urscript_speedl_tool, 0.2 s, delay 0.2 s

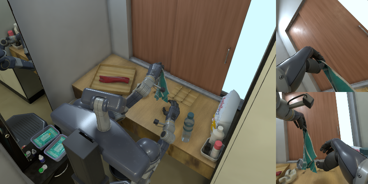R 169 1187 1035, -21 38 90, 62 -65 43, 40, tips 15 19 124, 21 74 125, 4 74 125, -13 75 122, -28 77 109. L 138 1031 1203, 38 56 74, -25 83 -50, 0, tips 15 -47 121, 20 -58 126, 3 -56 124, -13 -51 122, -27 -53 109. Base. Camera 2235, -1 72 70, 100 1 0

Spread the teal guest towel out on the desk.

speedl(in_tool([-0.010, -0.016, 0.024, -0.07, 0.29, 0.12]), a=5) # right
rq_move(147) # right
set_thumb([0.000, 0.000, 0.000]) # right
set_index([0.000, 0.000, 0.000]) # right
set_middle([0.000, 0.000, 0.000]) # right
set_ring([0.000, 0.000, 0.000]) # right
set_little([0.000, 0.000, 0.000]) # right
speedl(in_tool([0.026, -0.030, -0.005, 0.08, -0.10, -0.05]), a=5) # left
rq_move(255) # left
set_thumb([0.000, 0.000, 0.000]) # left
set_index([0.000, 0.000, 0.000]) # left
set_middle([0.000, 0.000, 0.000]) # left
set_ring([0.000, 0.000, 0.000]) # left
set_little([0.000, 0.000, 0.000]) # left
set_base([0.000, 0.000, 0.00])
